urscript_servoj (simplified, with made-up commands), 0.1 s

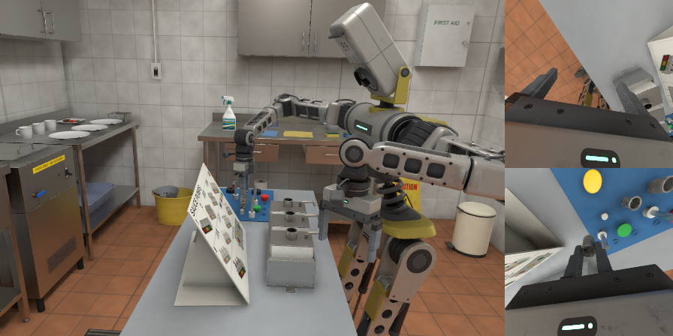R joints 96 53 -114 101 -88 70 76, 439 -258 127, -2 2 -100, -49 -87 -1, 23. L joints 124 93 -118 126 -88 95 66, 310 380 233, 1 0 -100, 55 -84 0, 110. Torso joints 465. Base. Camera 629 1033 607, -16 -94 -29, -99 16 2
right: servoj([1.6809, 0.9198, -1.9942, 1.7589, -1.5367, 1.2285, 1.3230])
right: rq_move(202)
left: servoj([2.1615, 1.6196, -2.0600, 2.1914, -1.5373, 1.6638, 1.1595])
left: rq_move(0)
set_torso([0.465])
set_base([0.000, 0.000, 0.0000])

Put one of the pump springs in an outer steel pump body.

right: servoj([1.7330, 0.7771, -1.9674, 1.7666, -1.4445, 1.2770, 1.4387])
right: rq_move(213)
set_base([0.000, 0.000, -0.0001])
